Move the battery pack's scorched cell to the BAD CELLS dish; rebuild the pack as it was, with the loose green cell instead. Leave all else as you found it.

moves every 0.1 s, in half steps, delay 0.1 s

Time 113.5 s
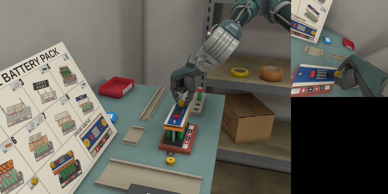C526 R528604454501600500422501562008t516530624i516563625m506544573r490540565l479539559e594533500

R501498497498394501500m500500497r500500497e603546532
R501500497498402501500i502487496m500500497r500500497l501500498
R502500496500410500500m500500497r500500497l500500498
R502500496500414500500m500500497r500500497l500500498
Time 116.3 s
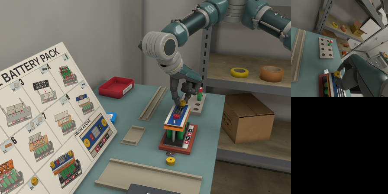C526 R528604454500600500583500556008t516531624i516562625m506545562r490543556l478541551e569536486

R501496497t500499500i500501500
R501494497500506500500t500499500e501492497
R502488496500524500500t500498500i500501500
R502484496501548502500t500497500i500502500
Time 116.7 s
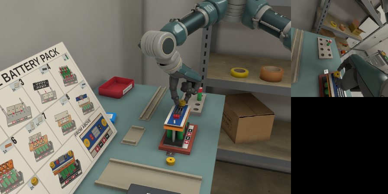C526 R528603454500600499587500550011t516529624i516564625m506545562r490543556l478541551e569535486

R502490499501580502500t500495500i500505500m500500502r500499501l500499501e511508512
R502496499500604500500t500495500i500505500m500499506r500499502l500499504e517510518
R502500499500616500500i500504500m500498507r500498506l500499503
R503500498500618500500m500499507r500499504l501499506e542514537
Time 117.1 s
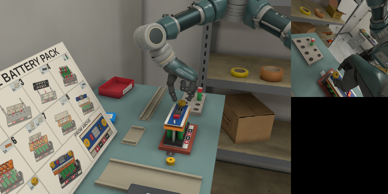C526 R528602454500600500599500486018t515524624i516570625m506543568r490542559l478540554e572537489

R503500498500618500500m500500506r500499507e558508543
R503498498500620500500i499501500l501499504
R502500496501620502500r500499503
R503500498501618502500r500500501
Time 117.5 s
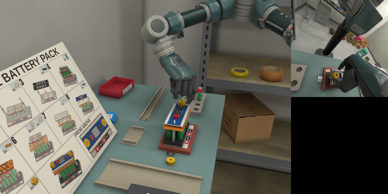C526 R528602454501600500564500423019t515523624i515571625m506543573r490540565l478539559e581538496

R501500497499618503500
R501498497499618503500
R502500496501618502500m500500501
R502498496501614502500
